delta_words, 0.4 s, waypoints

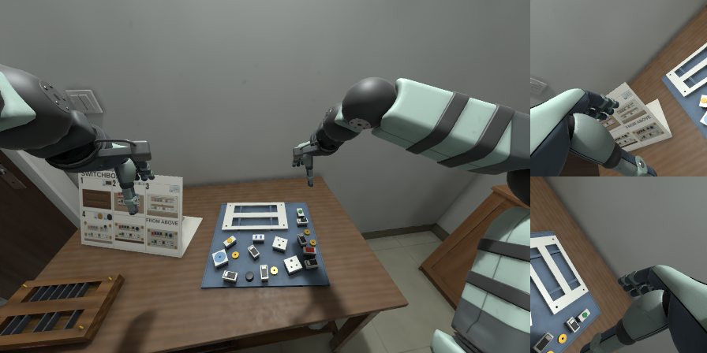R 106 286 413, 0 100 0, -26 0 97, 81, tips 13 -10 103, 18 89 104, 3 90 105, -11 90 102. L -236 220 257, 0 100 0, 26 0 -97, 81, tips 13 10 103, 18 -89 104, 3 -89 105, -11 -90 102. Base. Camera 1413, 0 59 81, 100 0 0

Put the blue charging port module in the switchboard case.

R right 0 L right 0 B530421446
